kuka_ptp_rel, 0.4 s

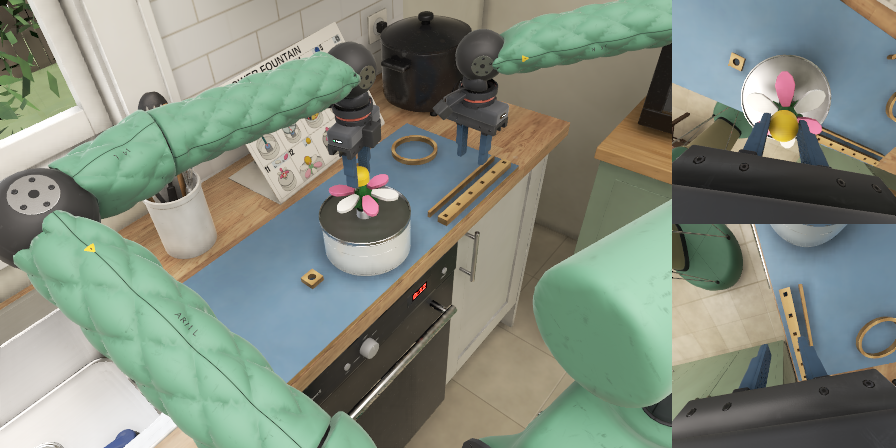R joints 137 48 -126 117 -63 79 127, 659 -235 165, 0 0 -100, 94 34 0, 39. L joints 122 30 -104 108 117 -85 107, 676 12 202, -1 0 -100, 56 -83 0, 36. Torso joints 554. Camera -57 337 799, 70 -26 -67, -42 -90 -10

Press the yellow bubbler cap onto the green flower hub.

R: PTP_REL {A1 0.02, A2 0.04, A3 0.01, A4 -0.03, A5 0.02, A6 0.04, A7 -0.05}
L: PTP_REL {A1 0.43, A2 -0.34, A3 -0.50, A4 -0.11, A5 0.34, A6 0.40, A7 -0.07}
L: GRIP(26.8)
